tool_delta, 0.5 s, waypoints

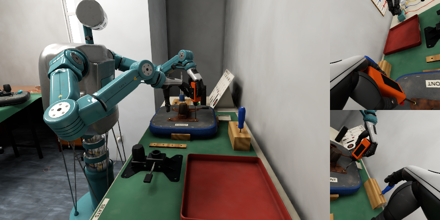R 47 225 767, 29 94 18, 79 -34 50, 96, tips 15 -12 123, 23 106 124, 6 106 125. L 154 258 1025, 1 100 1, -49 0 87, 36, tips 14 -22 124, 20 -72 125, 4 -74 125. Base. Camera 492, -2 32 95, 100 5 0

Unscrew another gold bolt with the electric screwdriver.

R499501500501500500500t500500500i499500500 L500501508498501500485t504470491i500523493m500508497 B500500500
